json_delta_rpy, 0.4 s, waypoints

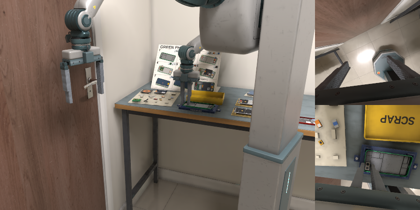R 431 -286 33, 0 0 -100, -95 -30 0, 21. L 464 319 218, 0 0 -100, 0 -100 0, 128. Base. Camera -365 922 534, 60 -73 -34, -77 -63 0

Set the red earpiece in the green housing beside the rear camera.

{"right": {"position": {"x": 11.5, "y": 0.2, "z": 17.9}, "rotation": {"roll": 0.1, "pitch": -0.4, "yaw": 0.3}}, "left": {"position": {"x": 0.3, "y": 0.4, "z": 0.2}, "rotation": {"roll": -0.1, "pitch": -0.1, "yaw": 0.0}}, "base": {"forward": -0.1, "left": 0.1, "turn_left": 0.0}}
